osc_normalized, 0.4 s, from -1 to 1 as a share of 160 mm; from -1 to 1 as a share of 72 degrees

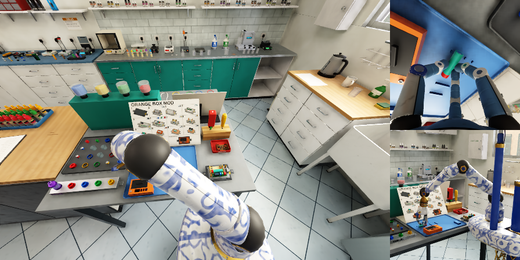R 398 419 35, 14 1 -99, 99 2 14, 8, tips 0 -22 147, 6 4 146, -6 4 146. Base. Camera 19 144 718, 68 -6 -73, -9 -100 0

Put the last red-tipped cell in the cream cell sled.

[-0.005, -0.138, 0.290, -0.004, 0.021, -0.007, 1.00, 0.000, 0.000, 0.000, 0.000, 0.000, 0.000, 0.000, 0.000, 0.000, 0.000, 0.000, 0.000]
